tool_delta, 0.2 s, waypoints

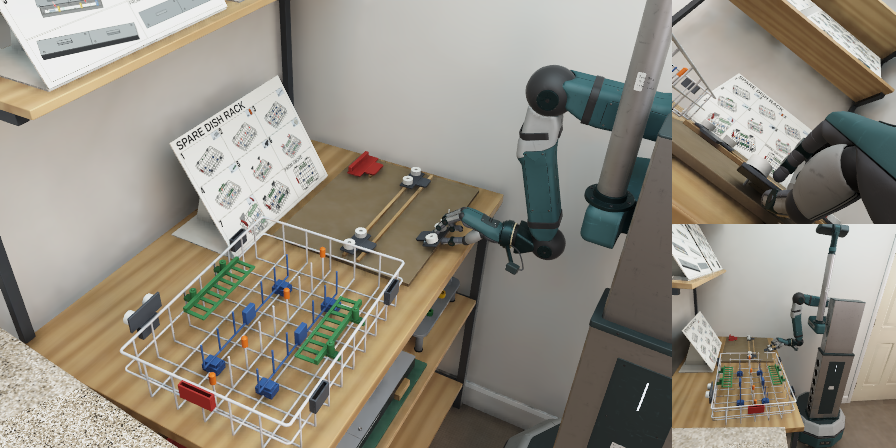R 250 960 1287, -73 62 28, -55 -78 31, 3, tips 15 34 124, 16 61 125, 6 44 74. Base. Camera 998, 0 58 81, 100 0 0

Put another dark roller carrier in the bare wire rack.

R500503498496500499501t500500499i500500500m500500500 B500500500
